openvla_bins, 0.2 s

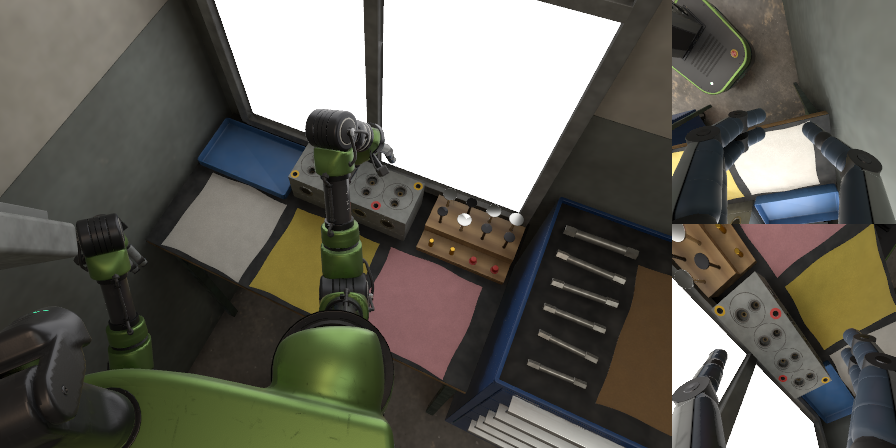R 67 -112 1162, 7 44 89, -83 52 -19, 126, tips 0 -73 146, 12 72 147, -12 72 147. L -481 74 1210, 7 44 90, -69 -63 36, 40, tips 0 29 146, 12 -28 147, -12 -28 147. Base. Camera 1247, -7 -44 -90

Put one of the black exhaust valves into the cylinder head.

145 133 128 129 133 138 216 128 132 128 128 124 128 128 124 128 128 128 128 128 128 128 81 128 128 128 128 128 128 128 128 128 128 128 128
